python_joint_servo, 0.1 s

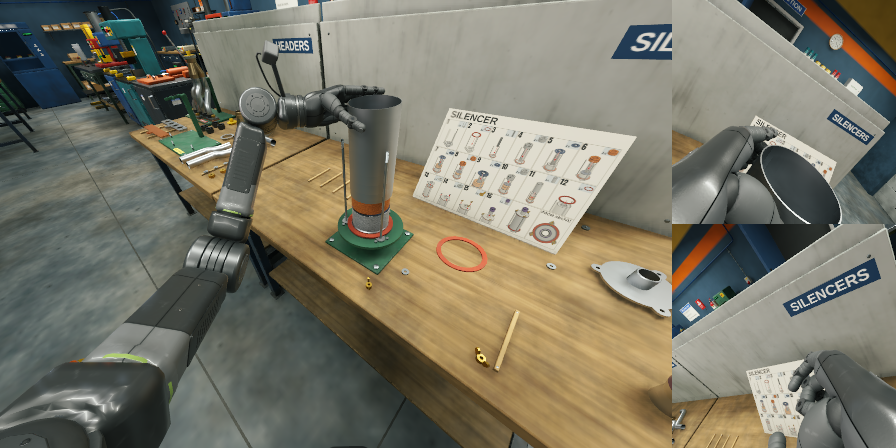R joints 148 69 -113 88 125 -41 59, 591 -310 448, 32 88 -35, 94 -34 0, 29, tips 16 16 107, 16 77 108, 6 44 74, -10 40 66, -21 39 59. L joints 74 27 -10 76 86 -69 40, 656 168 359, -1 -97 -24, -99 5 -14, 96, tips 14 16 121, 24 -125 115, 2 -102 126, -14 -99 121, -28 -101 104. Torso joints 176. Base. Head 23 32. Camera 166 34 504, 68 33 -66, 38 -92 -7
right.servo_j([2.585, 1.197, -1.975, 1.529, 2.179, -0.709, 1.037])
right.gripper.move(0.029)
right.move_thumb(0.016, 0.016, 0.107)
right.move_index(0.016, 0.077, 0.108)
right.move_middle(0.006, 0.044, 0.074)
right.move_ring(-0.010, 0.040, 0.066)
right.move_little(-0.021, 0.039, 0.059)
left.servo_j([1.283, 0.471, -0.177, 1.322, 1.508, -1.202, 0.694])
left.gripper.move(0.096)
left.move_thumb(0.014, 0.016, 0.121)
left.move_index(0.024, -0.125, 0.115)
left.move_middle(0.002, -0.102, 0.126)
left.move_ring(-0.014, -0.099, 0.121)
left.move_little(-0.028, -0.101, 0.104)
torso.move(0.176)
base.move(0.000, 0.000, 0.000)
head.move(0.395, 0.556)

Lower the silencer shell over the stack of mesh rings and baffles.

right.servo_j([2.585, 1.198, -1.975, 1.530, 2.178, -0.708, 1.037])
right.move_thumb(0.016, 0.017, 0.107)
left.servo_j([1.268, 0.474, -0.173, 1.332, 1.511, -1.197, 0.690])
left.move_thumb(0.014, 0.003, 0.124)
left.move_index(0.024, -0.127, 0.114)
left.move_middle(0.004, -0.088, 0.126)
left.move_ring(-0.012, -0.088, 0.122)
